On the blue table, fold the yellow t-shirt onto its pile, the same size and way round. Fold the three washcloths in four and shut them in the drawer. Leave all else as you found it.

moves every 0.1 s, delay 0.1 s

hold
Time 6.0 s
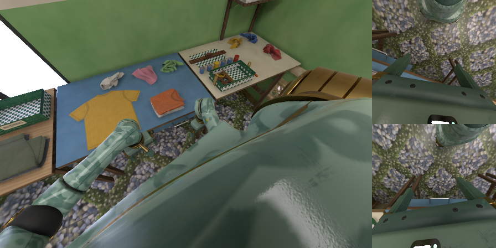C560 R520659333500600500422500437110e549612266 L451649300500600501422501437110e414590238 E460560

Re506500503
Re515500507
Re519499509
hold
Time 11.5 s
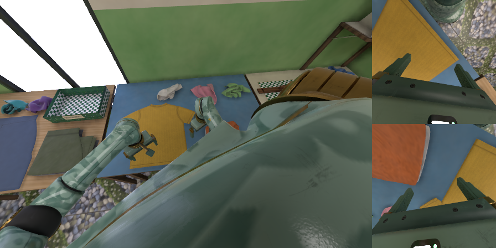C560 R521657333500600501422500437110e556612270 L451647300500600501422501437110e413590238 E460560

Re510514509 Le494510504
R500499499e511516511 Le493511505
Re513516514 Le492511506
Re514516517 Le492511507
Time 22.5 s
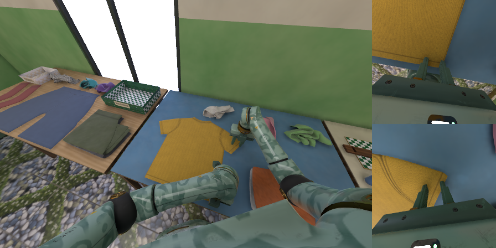C549 R570647346500600499594500467030e587605276 L527647279500600500594500467028e457599263 E486549

hold
hold
R500501500 L500501500
hold
R500502500 L500502500
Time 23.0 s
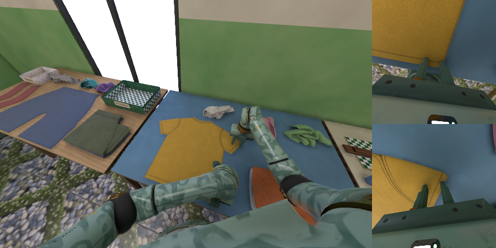C549 R571647346500600499594500467030e587605276 L527647280500600500594500467028e457600263 E486549

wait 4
R500503499
L500502500
R500502500
hold
hold
R500503500
hold
hold
R500502499
R499502500500500500496 L499503500500500500496
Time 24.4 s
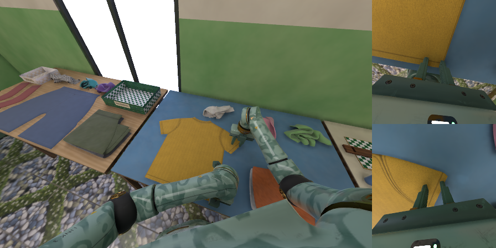C549 R571647346500600499594500467030e587605276 L527647280500600500594500467028e457600263 E486549

hold
R498503500500500500495 L498502500500500500496
R498503500 L497502501
R497502500500500500497 L497502501500500500496
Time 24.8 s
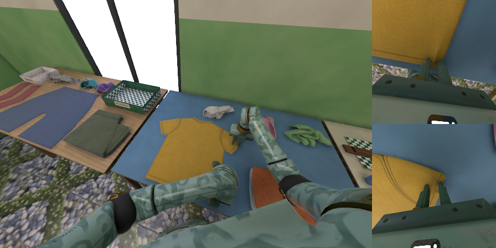C549 R570647346500600500594500467022e586605276 L527647280500600500594500467021e457600263 E486549

L497502501
R497502501500500500496 L497502501500500500497
R496503501 L497503501
R497503500499500501496 L497503501500500500497
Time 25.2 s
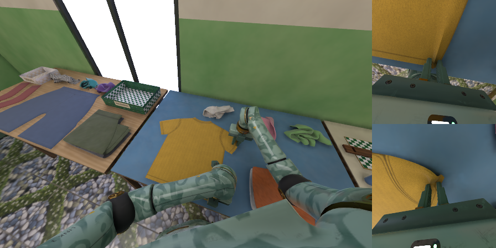C549 R569647347501600500594499467015e586605277 L526647280500600500594500467014e456600263 E486549

R497502500 L497502501
R497502500500500500497 L497502501500500500497
R497503500 L497503501
R497503500500500500497 L497503501500500501497
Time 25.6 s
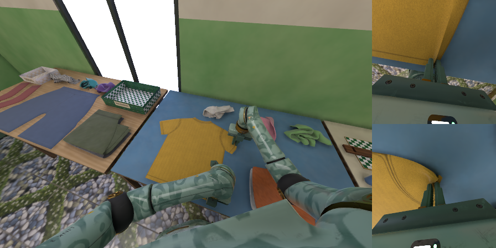C549 R568647347501600500594499467007e585605277 L525647280501600500594499466006e455600263 E486549

R497503500 L496502501
R497503501 L497502501
R496502501 L497503501
L497503501
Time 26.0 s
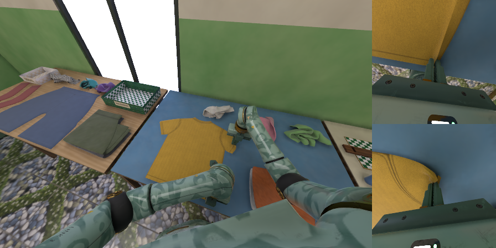C549 R568647347501600500594499467002e585605278 L524647281500600500594500466004e454600264 E486549

hold
R499503499 L498502501
hold
hold
L499503500
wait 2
R497497500 L498501501500499500500
R495491501e498499503 L497498501
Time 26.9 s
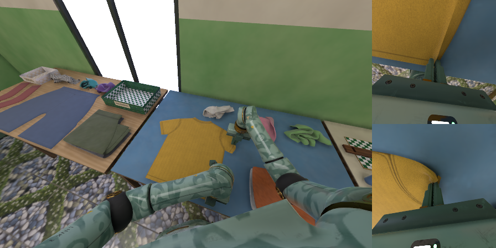C549 R567647347501600500594499467002e584605278 L524647281500600500594500466004e454600264 E486549

R493483503501500500500e496499505 L497495501
R490477503e496497508 L496492501
R488476504501500500500e497495511 L496491501500500499500
R486477505e500493513 L496491501
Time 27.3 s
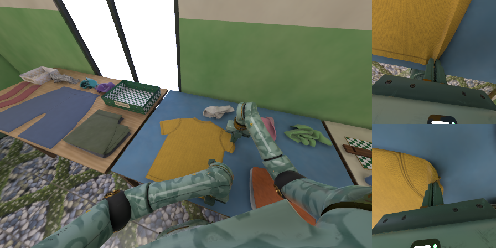C549 R564641348501600501594500467002e583604280 L523645281500600500594500467004e453599264 E486549

R485478505501500498500 L495492501499500499500
R484480505500500497500 L494493502499500498500
R482482506499500497500 L494494502499500496500
R481484506500500496500 L494494502499500496500
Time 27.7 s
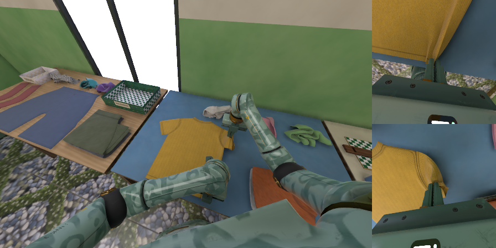C549 R558631350503600502594498467002e584600286 L520642282502600499594498467004e450599265 E486549

R480486507500500495500 L493495502498500496500
R479488507500500496500 L493495502498500496500
R478490507500500496500 L492496502499500496500
R477491507500500496500 L492497502499500496500
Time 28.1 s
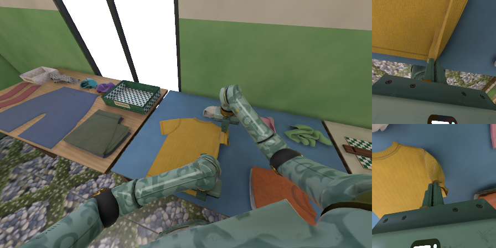C549 R549625354510599502594491467002e581595295 L518639283509600497594491467004e445600265 E486549

R476494508500500496500 L492498502498500496500
R476498508500500496500 L492499502498500496500
R475502508500500496500 L492500502499500496500
R476504508500500496500 L492501502499500496500
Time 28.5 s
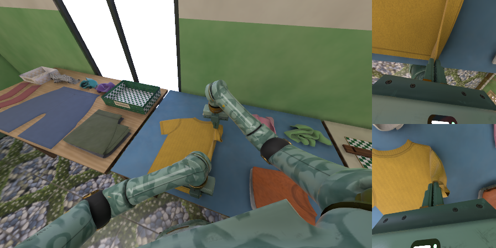C549 R538623357517599501593485467002e573590303 L514638284515599495593485467004e439600264 E486549

R476506508500500497500e474496507 L492501502499500496500
R477507508501500496500e472497504 L493502502499500496500
R478510507501500496500e469500501 L493503503498500497500
R479513507501500496500 L493503502498500497500
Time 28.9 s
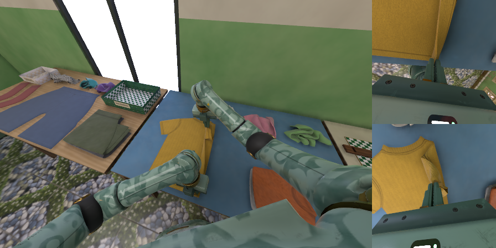C549 R528625361523597501592479467002e561588306 L511639285520598493592479467004e434602262 E486549

R481516507501500496500 L494504502499500496500
R483517506501500496500 L495505502499500496500
R485519505501500496500 L494506501499500496500
R486521505501500496500 L495506501499499496500
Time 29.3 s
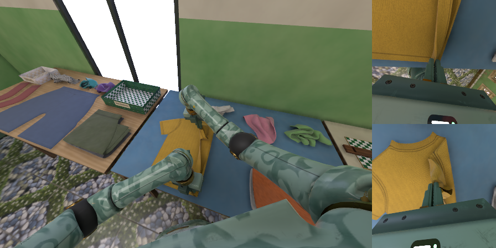C549 R520632364529596501590473466002e547588305 L508641286525596491591473468004e431603259 E486549

R487522504501500496500 L496506501499499496500
R488521504501500497500 L496506501499500496500
R492517503501500498500 L497504500499500497500
R496511501 L499503500
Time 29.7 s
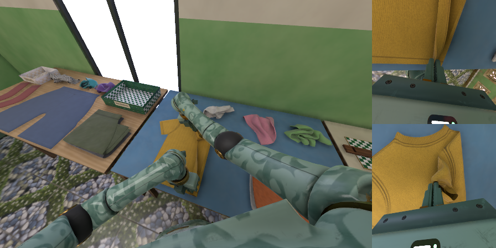C549 R514641366535594501588467466002e534584304 L506644287531594490589467469004e427604256 E486549

R499505500500499499500
hold
R500500500501500500500
R500500500
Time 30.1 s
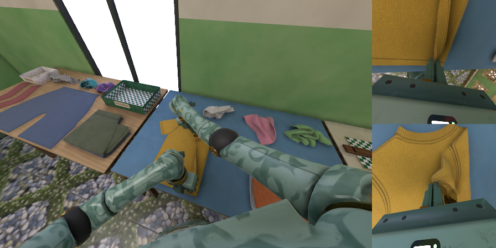C549 R512644366537593501588466467002e530581305 L506645287532594489589466469004e427604255 E486549

hold
R500499500500500500514 L500500499500500500514
R499499500500500501500 L498500500500500500511
R496499501500500502500 L496500501500500501500
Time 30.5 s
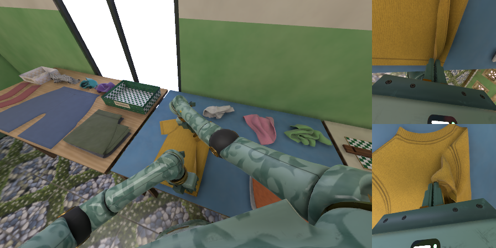C549 R512644366536593501588466467014e531582305 L506645287532594489589466469016e427604255 E486549

R491499503502500506500 L491499503501500504500e499498501
R484499504504499510500 L486498504502500507500
R482499504506499513500 L484498505503500509500
R481499505507499515514 L484499506504500510513
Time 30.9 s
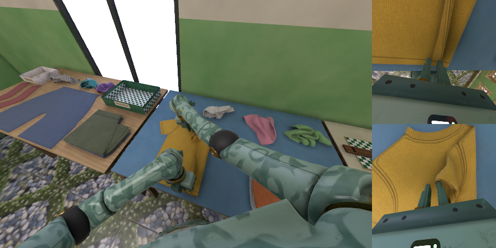C549 R508644368528596504591475466016e531583304 L502644289527596491591472469015e426604256 E486549

R482497505506499514500 L484497506504500510500
R483494503505499512500 L484494505503500510500
R486490501503499509500 L486491505502500509500
R489486500502499506500 L490488504502501507500
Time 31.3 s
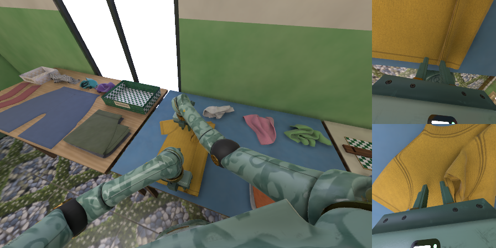C549 R500643370508599513594497466030e532589299 L495643291512599496594487468028e424601261 E486549

R492485500501500504500 L493486504502500505500
R494484499500500503500 L494485503501500504500
R495483498 L495485503501500504500
R496484498500500501500 L496486503501500504500
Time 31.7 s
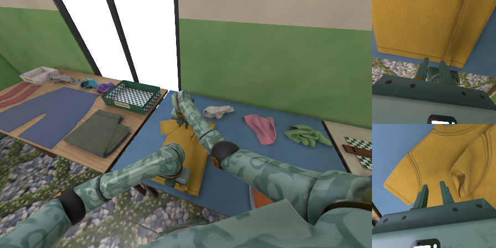C549 R496637370501599515594504467030e532590298 L491637293504600499594496467028e423596266 E486549

R498488499e504499504 L497489502
R499493499 L499493501500500501500
R500496499 Le501500500
L500499499
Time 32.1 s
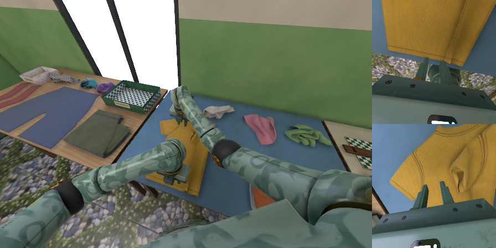C549 R495631369500599515594505467030e533589300 L490633294500600500594500467028e422592270 E486549

hold
hold
R506500498498500500503
R515501496496500500500
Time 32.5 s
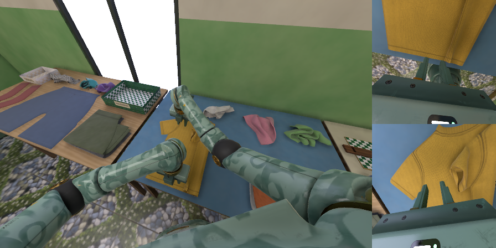C549 R495631369500599515594505467030e533589300 L490633294500600500594500467028e423593270 E486549

R524504494494500499500
R529507493493500499507
R530511492494499499500
R528515492
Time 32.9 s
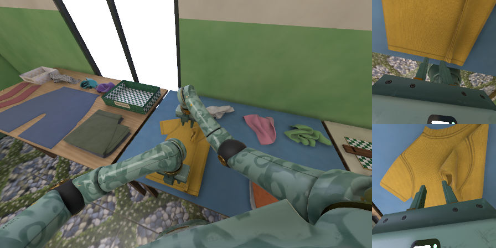C549 R505633367501600507594502466040e540591300 L490633294500600500594500467028e423593270 E486549

R521521494499500500500
R514525497
R507521498
R502513498e493504494
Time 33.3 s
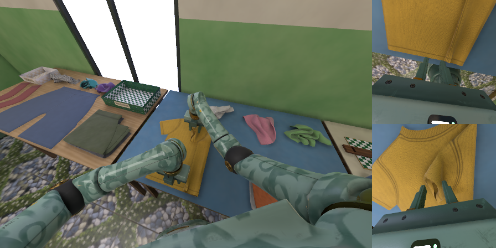C549 R514642365501600505594501467040e545596297 L490633294500600500594500467028e423593270 E486549

R500506499
hold
hold
R500499500500500500490
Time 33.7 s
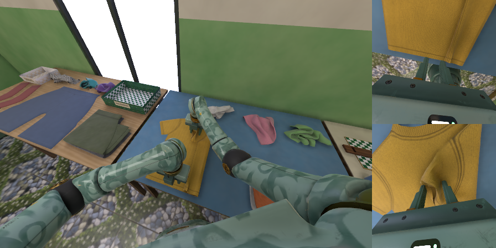C549 R515646364501600504594501467040e543597295 L490633294500600500594500467028e423593270 E486549

R500499500500500500490
R500499500500500500490
hold
hold
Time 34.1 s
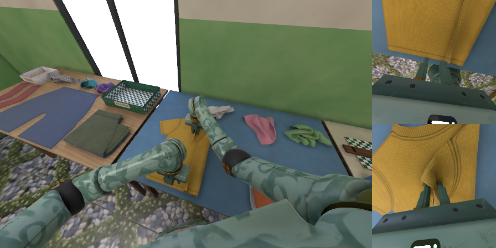C549 R515646364501600504594501467020e543597295 L490633294500600500594500467028e423593270 E486549

R500500499
R500500499500500500490
R500500500500500500490
R500499500500500500495
R500499499500500500495
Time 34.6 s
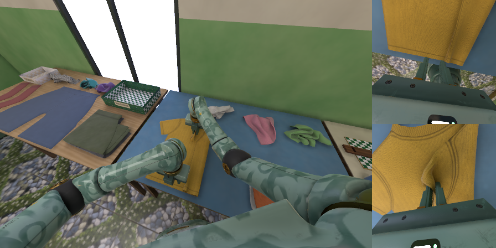C549 R515646364501600504594500467010e543597295 L490633294500600500594500467028e423593270 E486549

hold
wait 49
R499499500
R497498501
R495496503500500498500
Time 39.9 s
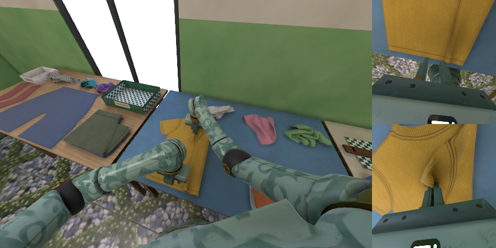C549 R515646364501600504594500467003e543597295 L490633294500600500594500467028e423593270 E486549

R493495505501500497500
R491495506501501496500
R489497506501501495500
R488499507502500494500
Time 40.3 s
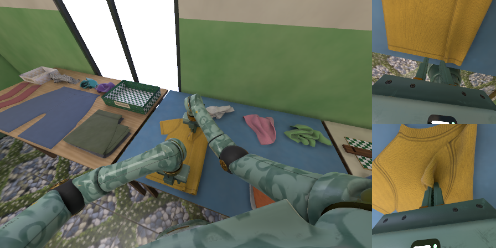C549 R512644366505600505594497467003e539594297 L490633294500600500594500467028e423593270 E486549

R489501507502500493500
R489502506502500493500
R493502505502500495500
R496501503501500497500
